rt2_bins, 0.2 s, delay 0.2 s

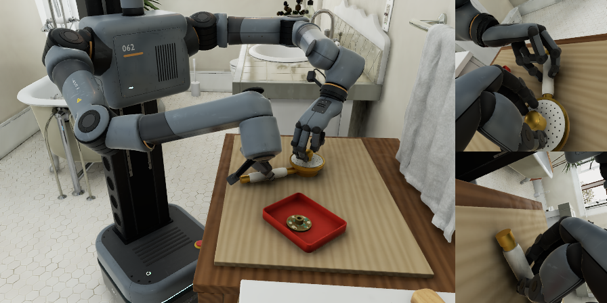R 552 53 33, 5 54 -84, -96 27 12, 15, tips 17 26 123, 25 59 125, 6 55 124, -14 43 56. L 595 154 71, 0 1 -100, -11 99 1, 33, tips 17 -22 124, 26 -71 124, 6 -72 125, -13 -40 66. Camera 1071 -498 490, -68 56 -47, 64 77 -1

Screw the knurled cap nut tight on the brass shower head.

0 128 128 128 128 128 128 254 128 128 128 128 128 128 128 128 128 128 128 128 127 127 128 127 128 190 167 128 128 128 128 128 128 128 128 128 128 128 128
